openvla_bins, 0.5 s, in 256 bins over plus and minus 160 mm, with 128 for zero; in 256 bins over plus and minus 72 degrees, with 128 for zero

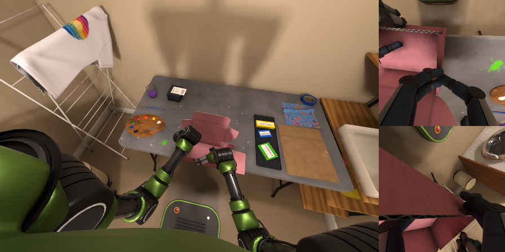R 71 209 888, -63 36 69, -67 20 -71, 65, tips 0 -37 143, 12 42 146, -12 48 146. L -26 109 885, 15 35 92, -96 -19 23, 0, tips 0 2 139, 12 -5 143, -12 -5 143. Base. Camera 1650, 0 -56 -83

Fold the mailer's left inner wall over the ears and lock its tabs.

128 129 128 128 128 128 145 128 128 128 128 128 128 128 128 128 128 134 137 128 128 128 20 128 130 130 128 124 130 128 127 129 128 128 128
